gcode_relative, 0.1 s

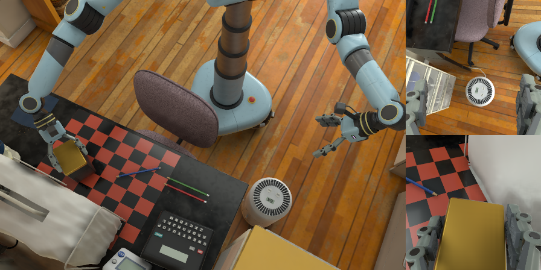R 415 -720 112, 74 23 -63, 42 -89 16, 80. L 596 50 230, -21 -58 -79, -81 55 -19, 104. Camera 851 -388 1153, -36 10 -93, 28 96 0

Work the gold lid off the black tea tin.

T1 G91 G1 X0.0 Y0.0 Z0.0 A0.0 B0.0 C0.0 S70.3
